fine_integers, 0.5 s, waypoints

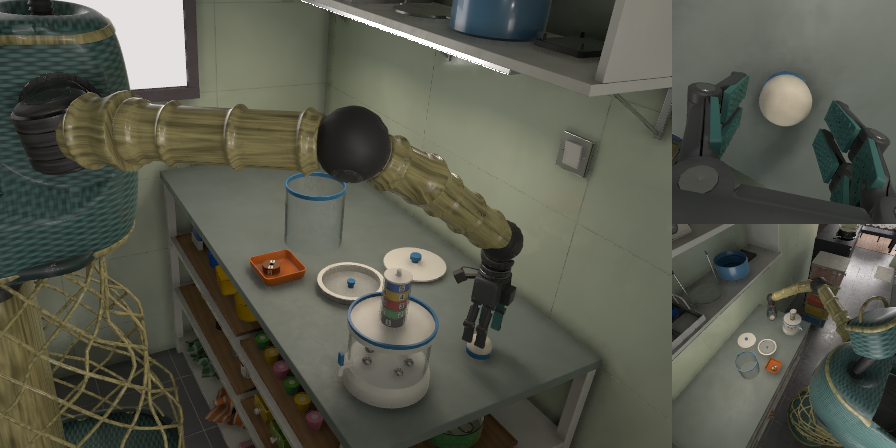R 887 -426 64, 0 -1 -100, 84 54 0, 72. Base. Camera 162 -1319 884, 33 82 -47, 94 -33 7
88669,-42562,6410,14995,27527,-51,7229,0,0,0

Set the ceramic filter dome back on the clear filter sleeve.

88730,-42514,2006,15026,27507,-63,7230,4,1,4
